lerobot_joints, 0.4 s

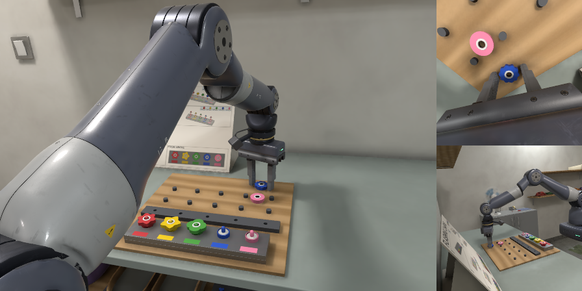R joints 11 68 43 0 68 11, 681 -117 24, 1 0 -100, 37 93 0, 45. Torso joints 498. Base. Camera -50 -216 417, 90 26 -36, 26 -96 -5
{"j1.pos": 10.7, "j2.pos": 68.0, "j3.pos": 43.2, "j4.pos": -0.1, "j5.pos": 68.3, "j6.pos": 11.1, "grip.pos": 40, "t1.pos": 498.1, "forward.pos": 0.0, "left.pos": 0.0, "turn_left.pos": 0.0}

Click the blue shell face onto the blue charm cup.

{"j1.pos": 10.8, "j2.pos": 67.9, "j3.pos": 43.4, "j4.pos": -0.1, "j5.pos": 68.3, "j6.pos": 11.0, "grip.pos": 4, "t1.pos": 498.1, "forward.pos": 0.0, "left.pos": 0.0, "turn_left.pos": 0.0}
